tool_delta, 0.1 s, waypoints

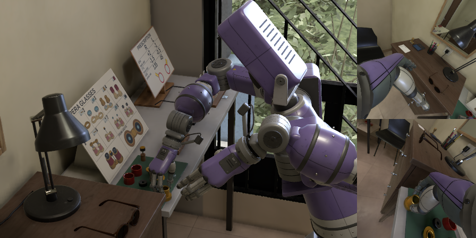R -73 1125 1605, 0 100 0, -63 0 -78, 24, tips 15 27 125, 24 67 126, 6 66 125, -10 40 64. L 32 786 1180, -39 67 63, 72 -20 66, 96, tips 15 12 123, 21 -106 124, 4 -106 125, -13 -107 122. Base. Camera 1169, -1 48 88, 100 2 0

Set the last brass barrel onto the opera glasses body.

R499499491500500501485t502521493i499488497m500490496r500500497 L500501499 B500500500
